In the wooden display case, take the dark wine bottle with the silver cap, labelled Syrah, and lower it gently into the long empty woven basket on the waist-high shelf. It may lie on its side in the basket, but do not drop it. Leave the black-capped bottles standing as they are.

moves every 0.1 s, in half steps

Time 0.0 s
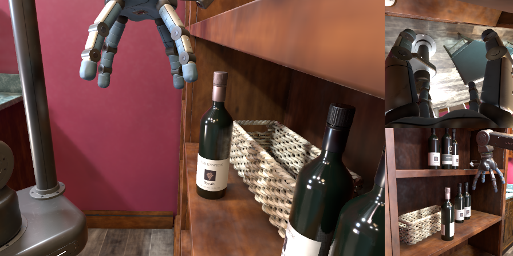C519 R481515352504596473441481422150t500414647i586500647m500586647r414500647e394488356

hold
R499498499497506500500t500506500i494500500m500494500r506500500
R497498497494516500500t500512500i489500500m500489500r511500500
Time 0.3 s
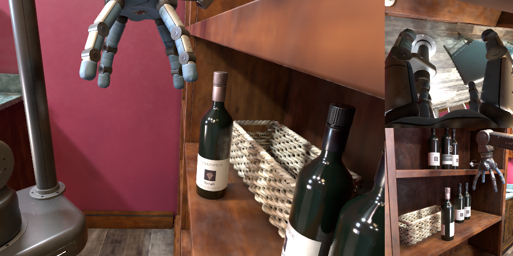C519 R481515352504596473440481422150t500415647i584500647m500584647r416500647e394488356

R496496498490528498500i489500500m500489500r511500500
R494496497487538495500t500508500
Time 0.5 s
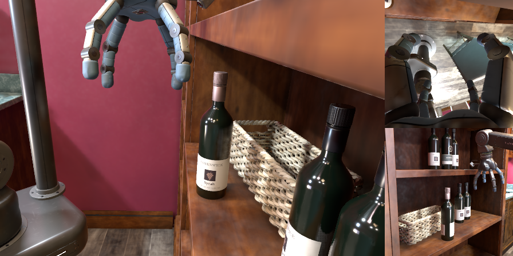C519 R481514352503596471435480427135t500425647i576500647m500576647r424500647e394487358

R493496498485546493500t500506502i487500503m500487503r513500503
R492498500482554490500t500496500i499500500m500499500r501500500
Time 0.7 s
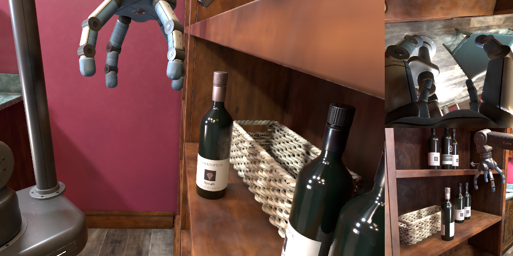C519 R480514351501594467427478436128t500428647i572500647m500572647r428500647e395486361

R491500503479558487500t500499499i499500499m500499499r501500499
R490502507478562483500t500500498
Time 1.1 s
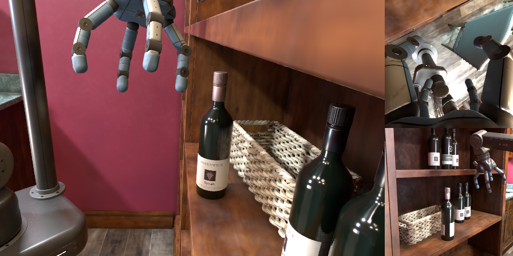C519 R479514352496590457408479466125t500428647i570500647m500570647r430500647e395486366

R493514518479560473500t500501500i502500500m500502500r498500500
R492518521481560468500t500495499i509500499m500509499r491500499
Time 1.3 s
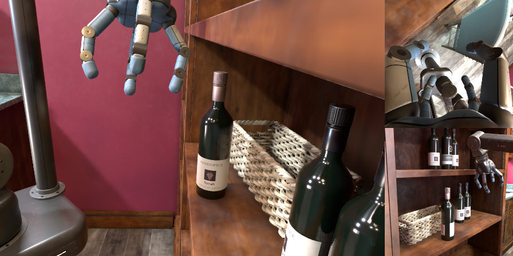C519 R478515353494588452403484483097t500440648i554500648m500554648r446500648e395486368

R494520525484558463500
R494524528487558460500
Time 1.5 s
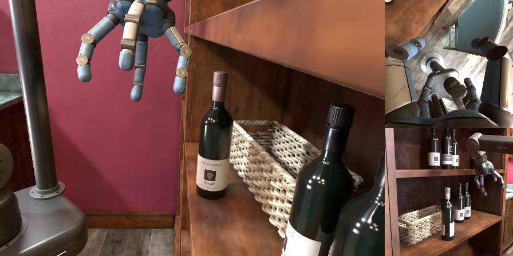C519 R478517355494586449400493500122t500430647i568500647m500568647r432500647e395486368

R494528531490556457500e489502480
R494532534494554456500
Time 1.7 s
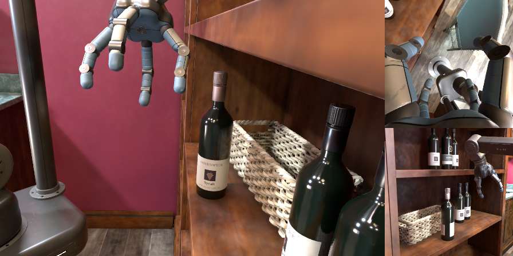C519 R477519357496584447401505516125t500429646i570500647m500570647r430500647e394486367

R495534535500552453500
R496536537505550451500
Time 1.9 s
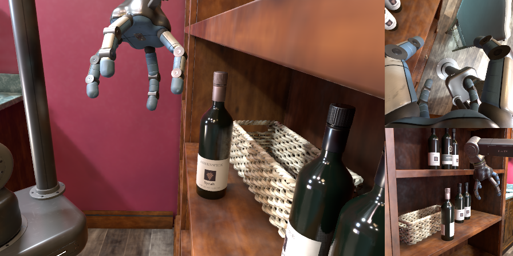C519 R477521360499584446406518529126t500429646i571500647m500571647r429500647e393486364

R498536535510548449500
R498538535514546448500
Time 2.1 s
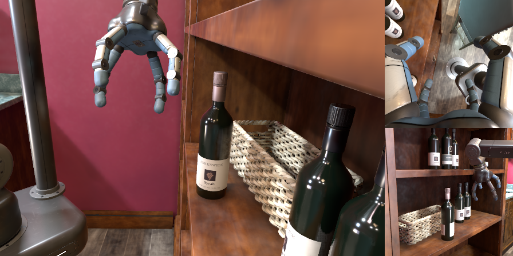C519 R477524363504585447414530542126t500429646i571500647m500571647r429500647e391486362

R499538534520544448500
R499540531525542448500e467514448
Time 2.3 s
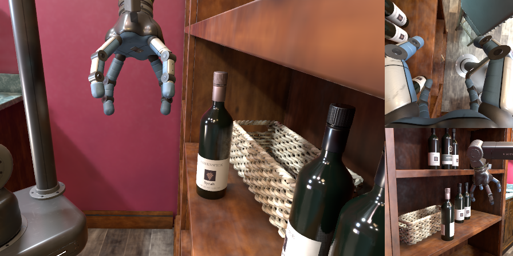C519 R477527365508586449422537551126t500429646i571500647m500571647r429500647e388487359

R501540530531540448500
R502540528535538450500
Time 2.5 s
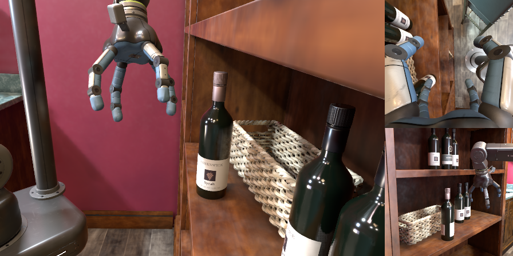C519 R477531368517588455438545564126t500429646i571500647m500571647r429500647e386488355

R504540527539536451500
R505540526543534456500
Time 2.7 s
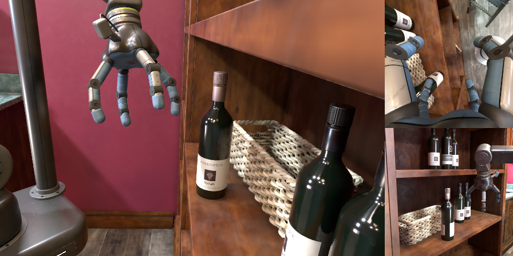C519 R478534371525589462451546575126t500429646i571500647m500571647r429500647e382490351

R505540526548532457500e453530442
R507540524550530460500e452534441
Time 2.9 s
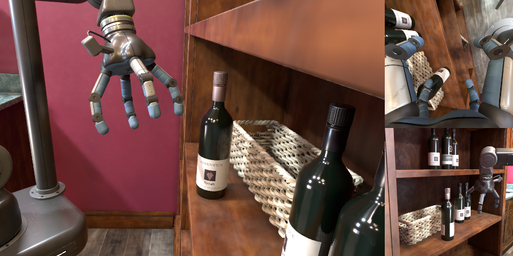C519 R478537373533590471464541584126t500429646i571500647m500571647r429500647e378492347

R508540523553528463500e452536444
R511540520556528466500e450538448
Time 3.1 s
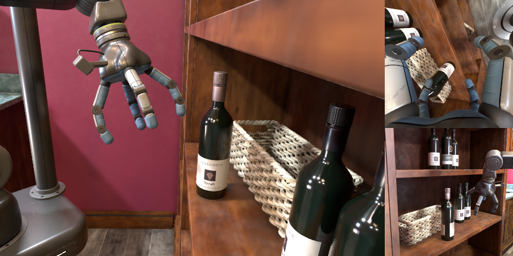C519 R479541375541589480475532591126t500429646i571500647m500571647r429500647e375494342

R512540519559526469500e452538452
R515542519560526473500e454540455
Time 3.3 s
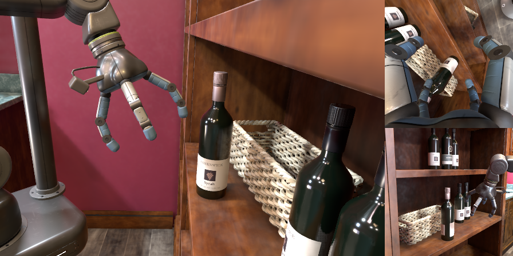C519 R480544377548587491485519597126t500429646i571500647m500571647r429500647e371497338

R517542517563524476500e460540458
R519542517564522480500e466538461
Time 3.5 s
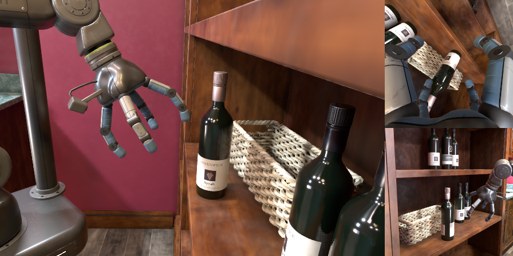C519 R482547379554584502492503600126t500429646i571500647m500571647r429500647e367500335

R521540516563518484500e474538461
R521538516558516489500e490542449
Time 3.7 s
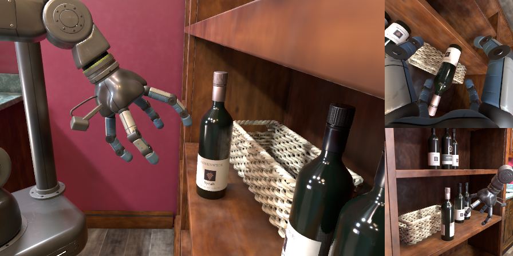C519 R484550380558580513497485599126t500429646i571500647m500571647r429500647e365503332

R521534513554514493500e501544443
R520530512548512495500
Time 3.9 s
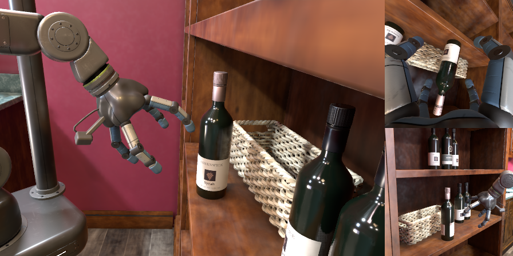C519 R485552382561577521500474596126t500429646i571500647m500571647r429500647e365507328

R517526509542510498500e510536455
R515524507535506499500e515536455
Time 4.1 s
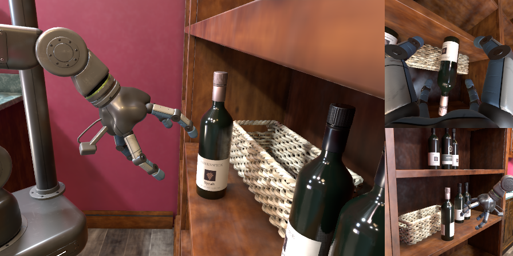C519 R487555383563572530504458591126t500429646i571500647m500571647r429500647e365509324

R511516506525504501500e517532459
R507510504
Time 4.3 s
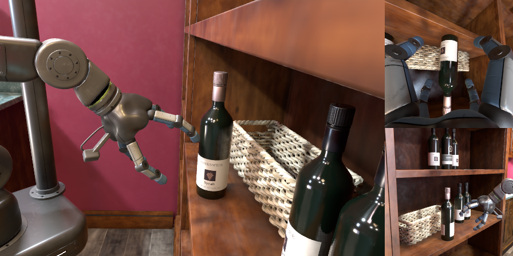C519 R488557384563569536505451587126t500429646i571500647m500571647r429500647e367512320

hold
hold
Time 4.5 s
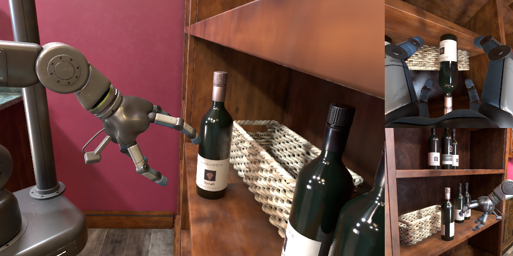C519 R489557384563568537505449586126t500429646i571500647m500571647r429500647e367513319

hold
R521508510
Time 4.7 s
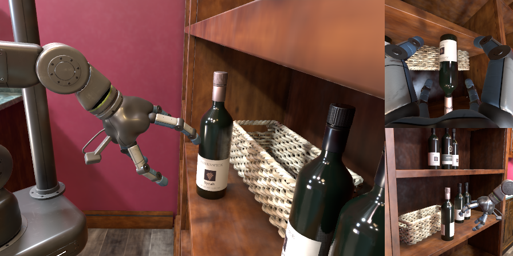C519 R489557384563568537505448586126t500429646i571500647m500571647r429500647e368513319

R543516522
R563526534
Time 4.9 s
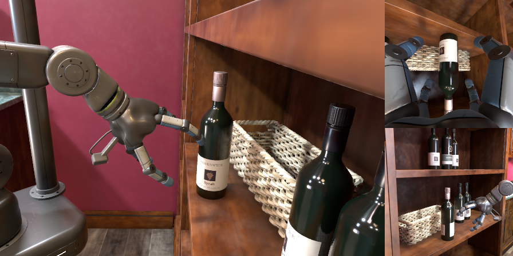C519 R492559386563568537505448586126t500429646i571500647m500571647r429500647e370511320

R570530538
R571528540
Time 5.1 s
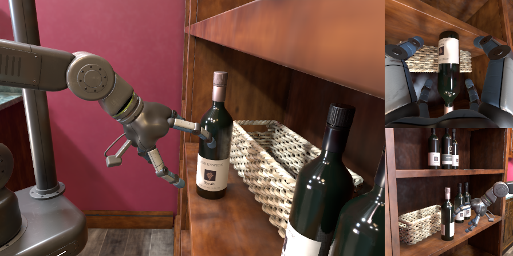C519 R498561389563568537505449586126t500429646i571500647m500571647r429500647e377507323

R568528540
R563524537
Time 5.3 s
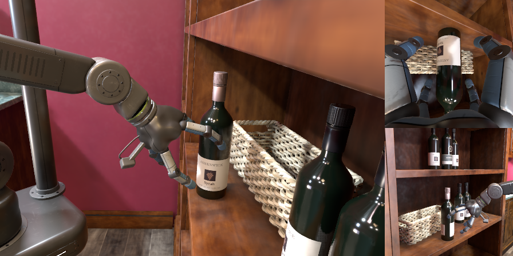C519 R504563392563568537505449586126t500429646i571500647m500571647r429500647e383503326

R556522532
R549520528
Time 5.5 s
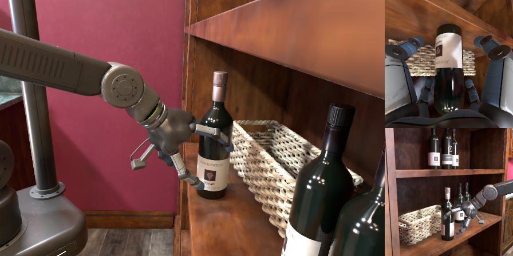C519 R508565395563568537505449586126t500429646i571500647m500571647r429500647e389500329

R543518525
R538516522
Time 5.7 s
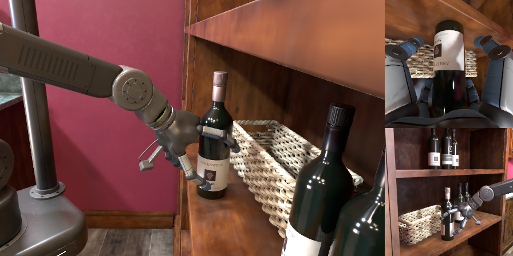C519 R512567397563568537505449586126t500429646i571500647m500571647r429500647e394498332

R531512518
R521508513
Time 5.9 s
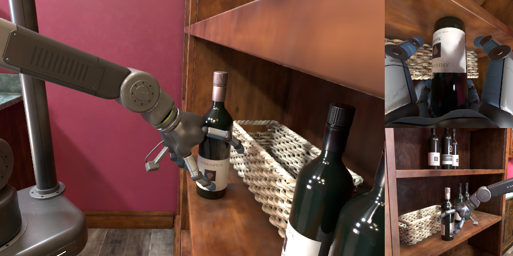C519 R514568398563568537505449586126t500429646i571500647m500571647r429500647e397497334

R511504506
hold
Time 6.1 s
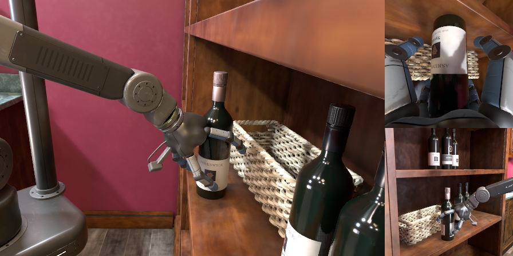C519 R515568399563568537505449586126t500429646i571500647m500571647r429500647e398497335

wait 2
Rt500505500i498500500m500498500r502500500
Rt500507500i495500500m500495500r505500500
hold
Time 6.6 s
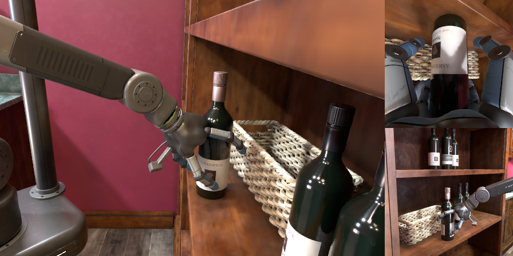C519 R515568399563568537505449586120t500433646i569500647m500569647r431500647e398497335

Rt500503500i495500500m500495500r505500500
Ri495500500m500495500r505500500
Ri495500500m500495500r505500500
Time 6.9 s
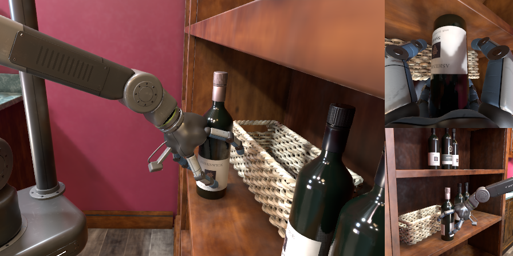C519 R515568399563568537505449586113t500436646i565500647m500565647r435500647e398497335

Rt500501500i495500500m500495500r505500500
Rt500503500i495500500m500495500r505500500
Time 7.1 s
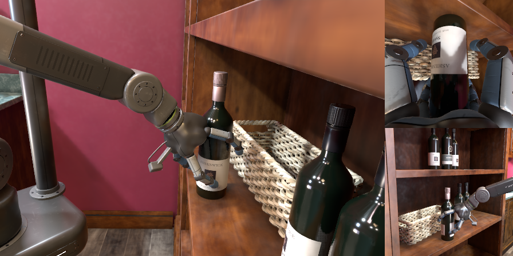C519 R515568399563568537505449586110t500436646i562500647m500562647r438500647e398497335

Rt500504500i495500500m500495500r505500500
Rt500504500i495500500m500495500r505500500
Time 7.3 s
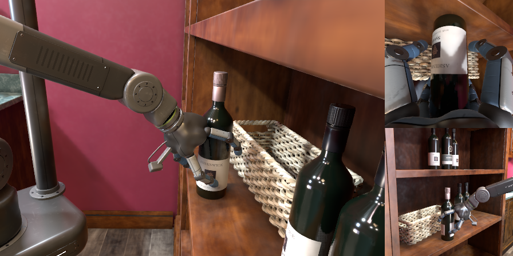C519 R515568399563568537505449586105t500438646i559500647m500559647r441500647e398497335

Rt500504500i495500500m500495500r505500500
Rt500503500i495500500m500495500r505500500
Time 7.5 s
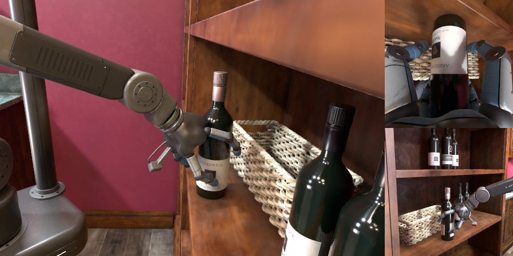C519 R515568399563568537505449586101t500440646i556500647m500557647r444500647e398497335

Rt500503500i495500500m500495500r505500500
Rt500503500i495500500m500495500r505500500
Rt500504500i495500500m500495500r505500500
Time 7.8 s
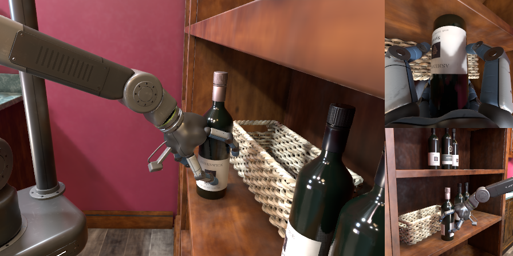C519 R515568399563568537505449586094t500443646i553500647m500553646r448500647e398497335

Rt500505500i501500500m500495500r505500500
Rt500505500i501500500m500495500r505500500
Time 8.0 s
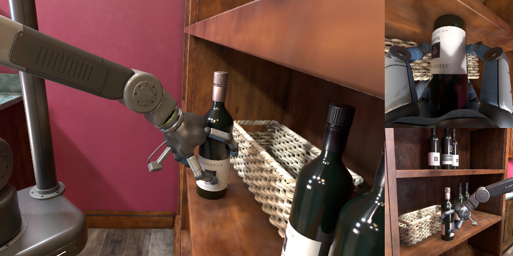C519 R515568399563568537505449586089t500446646i552500647m500551646r450500647e398497335

Rt500505500m500495500r505500500
Rt500505500m500495500r505500500
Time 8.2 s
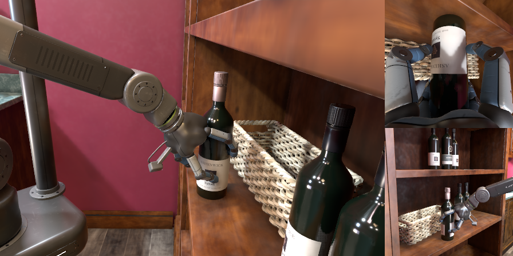C519 R515568399563568537505449586084t500449646i553500647m501549646r452500647e398497335

Rt500505500r501500500
Rt500506499i490500499m499490499r510500498
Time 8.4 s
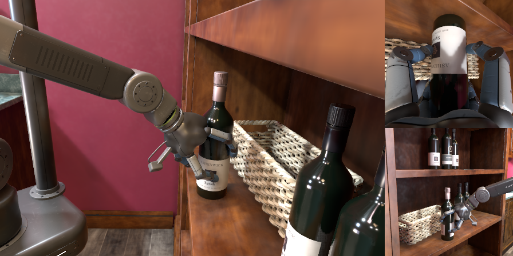C519 R515568399563568537505449586082t500450647i554500647m501548647r453500647e398497335

Rt500520495i469500493m499471492r529501491
Rt500532489i453500483m499454481r545501480
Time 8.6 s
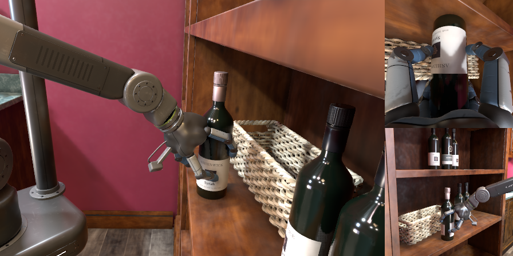C519 R515568399563568537505449586081t500451646i552500647m501548647r454499646e398497335

Rt500535488i451499480m499451477r548501477
R500498500i453497481
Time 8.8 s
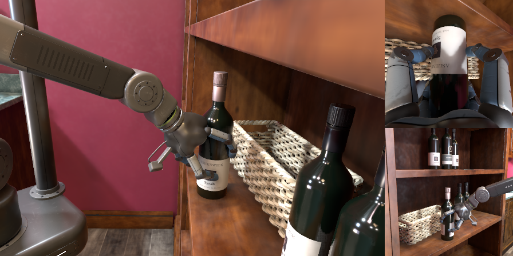C519 R515568399563568537505449586076t500453645i549503646m501546646r456498646e399497335

R499490499m498452478r547503478
R497480497i453495481
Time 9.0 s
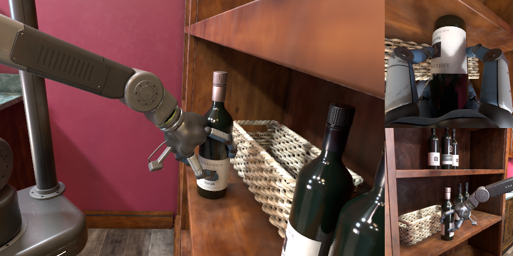C519 R515568399563569537505449586076t500453645i549503646m502545646r457498646e399497335

R493468493499500496500i453494481m497453478r546505478
R490456490495500491500
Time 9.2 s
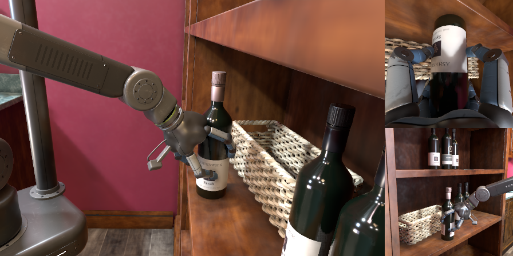C519 R515567398563569537505449586075t500453645i549503646m502545646r457497646e398497335

R485454484489500486500
R478454477485500484500i453493481m495454478r545507478e447492509
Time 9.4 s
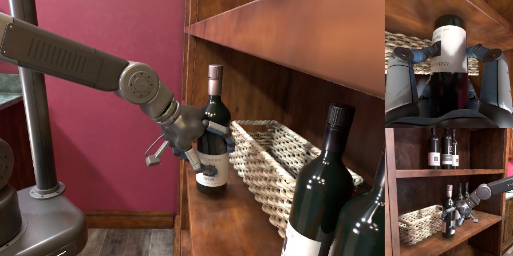C519 R514563397565568535504451587075t500453645i549503646m502545646r457497646e394496335

R474462473481502483500e442490517
R474466470476502481500i453492481r545508478e439488525
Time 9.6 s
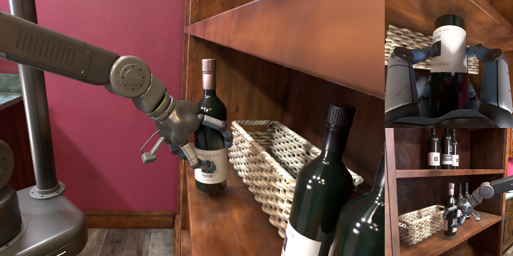C519 R512560395568566531502455590075t500453645i549503646m502545646r457497646e390496336

R474474470471502481500e438484537
R478474471467502479500i453491481r545509478e442482544
